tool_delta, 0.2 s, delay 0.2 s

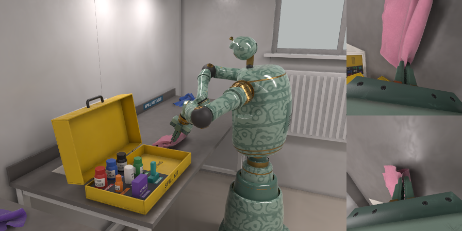R 75 607 1676, -41 89 19, 80 45 -40, 4. L 1 608 1531, -41 90 18, 81 45 -38, 4. Base. Camera 667, 0 30 96, 100 1 0

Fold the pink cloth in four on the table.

R499462463496501501498 L501462463495501500498 B500500500
